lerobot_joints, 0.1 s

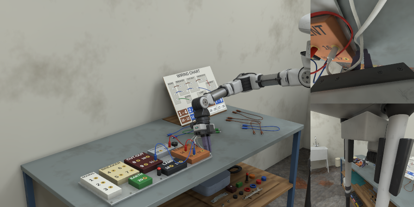R joints -1 76 -95 92 101 -71 85, 502 448 24, -43 22 -88, 1 -97 -25, 10. Torso joints 668. Base. Camera -545 1742 772, 70 -65 -30, -68 -73 -2
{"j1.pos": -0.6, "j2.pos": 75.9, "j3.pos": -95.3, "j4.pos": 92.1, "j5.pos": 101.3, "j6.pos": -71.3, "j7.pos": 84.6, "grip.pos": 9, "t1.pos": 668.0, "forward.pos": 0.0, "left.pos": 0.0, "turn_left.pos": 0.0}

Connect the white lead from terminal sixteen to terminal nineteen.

{"j1.pos": -0.6, "j2.pos": 76.1, "j3.pos": -95.4, "j4.pos": 92.1, "j5.pos": 101.6, "j6.pos": -71.7, "j7.pos": 85.5, "grip.pos": 0, "t1.pos": 668.0, "forward.pos": -0.1, "left.pos": 0.1, "turn_left.pos": 0.0}
